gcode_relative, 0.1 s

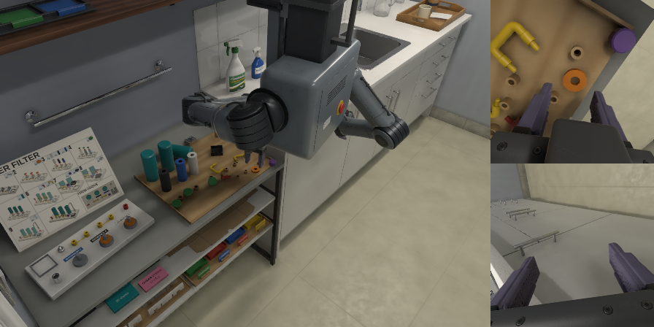R 18 -594 67, -4 -71 -70, -2 70 -71, 94. L 262 -144 58, 0 0 -100, -100 -8 0, 54. Base. Camera -387 925 1118, 41 -64 -65, -84 -54 0

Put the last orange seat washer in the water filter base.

T2 G91 G1 X-0.9 Y-1.4 Z-0.1
